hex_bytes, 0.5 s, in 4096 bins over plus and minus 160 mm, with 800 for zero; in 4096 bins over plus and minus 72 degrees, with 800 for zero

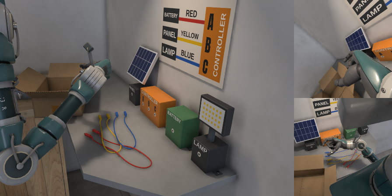R -217 247 943, -64 12 76, 76 -5 65, 44, tips 15 4 126, 15 83 117, 6 43 75, -10 40 67, -21 39 60. Base. Camera 1410, 1 38 92, 100 -3 0

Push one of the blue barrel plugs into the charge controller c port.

225B336F087F4CA7DDBDE8088B471980F7797D8800800800800800800800800800800800800
